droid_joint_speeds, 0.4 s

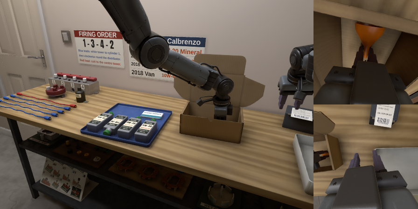R joints -12 9 2 111 -15 -73 13, 453 -287 173, 44 -6 -90, 5 -99 9, 40. L joints 27 -10 -42 43 -18 -60 -30, 476 -58 19, 12 -6 -99, -99 -2 -11, 17. Torso joints 757. Base. Camera -361 -62 468, 87 31 -39, 34 -94 0

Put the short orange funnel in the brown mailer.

[0.00, 0.00, 0.00, 0.00, 0.00, 0.00, 0.00, 0.57, 0.04, 0.01, 0.04, -0.01, -0.03, -0.01, -0.02, 0.85, 0.000, 0.000, 0.000, 0.000]
